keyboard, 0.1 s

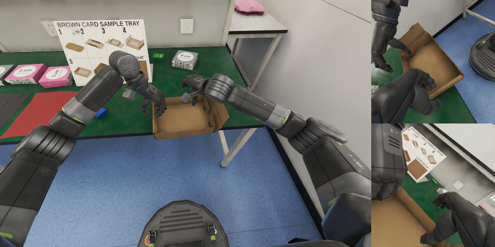R 23 434 468, -14 95 29, -41 -32 85, 84, tips 15 -3 125, 21 96 125, 4 96 125, -13 97 122, -27 97 106. L -134 456 373, -29 96 -5, -94 -29 -15, 30, tips 15 -24 124, 21 -70 125, 4 -70 125, -12 -70 121, -28 -72 109. Base. Head -6 46. Camera 529, 1 82 58, 100 -2 0

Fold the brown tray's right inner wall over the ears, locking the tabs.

R> d1 r2 s1 L> r2
